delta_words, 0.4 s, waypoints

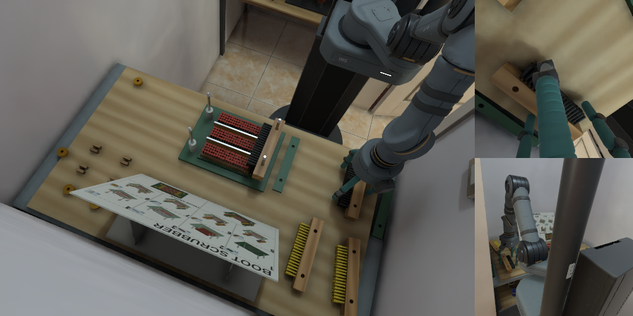R 368 808 287, 0 100 1, -93 0 37, 104. Base. Camera 838, 5 91 41, 100 -5 0

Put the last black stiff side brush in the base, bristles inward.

R right 1 up 1 near 1 tipaway 0 close 34 B500500500
